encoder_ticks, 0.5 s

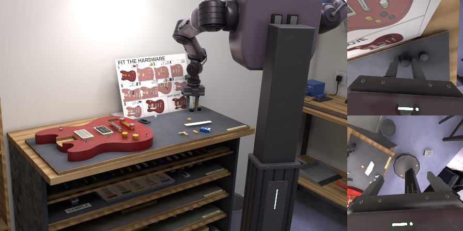R joints 157 53 -120 141 -77 44 -157, 305 -193 438, 0 1 -100, -51 -86 -1, 110. L joints 71 9 -111 40 -61 5 -52, 580 141 32, 0 0 -100, 4 -100 0, 33. Torso joints 916. Base. Camera -1466 696 714, 92 -21 -32, -20 -98 5
3840,2653,678,3652,1169,2547,264,110,2861,2154,788,2508,1357,2104,1457,33,916,0,0,2048

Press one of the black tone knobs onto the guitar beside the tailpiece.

3840,2653,678,3653,1169,2547,265,110,2879,2173,798,2546,1343,2094,1468,0,916,0,0,2048
